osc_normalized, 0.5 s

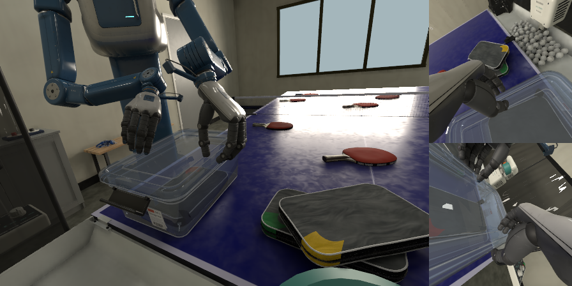R 577 39 168, 22 -34 -91, 97 2 22, 61, tips 19 27 176, 28 109 178, 6 108 178, -18 109 173, -39 112 155. L 752 236 170, -3 -28 -96, -68 -70 23, 26, tips 22 -42 176, 30 -89 177, 6 -89 177, -18 -91 172, -39 -94 155. Camera 1273 127 391, -92 20 -34, 24 96 -10

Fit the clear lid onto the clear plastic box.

[-0.021, -0.031, 0.027, 0.000, 0.000, 0.000, 0.07, 0.018, -0.062, 0.008, 0.014, 0.051, 0.004, 0.000, 0.042, -0.003, 0.000, 0.040, 0.000, 0.000, 0.036, 0.000, 0.032, 0.025, 0.030, 0.000, 0.000, 0.000, 0.46, 0.000, 0.049, -0.001, 0.005, -0.069, 0.003, -0.002, -0.068, 0.011, 0.000, -0.054, 0.001, 0.000, -0.047, 0.000]
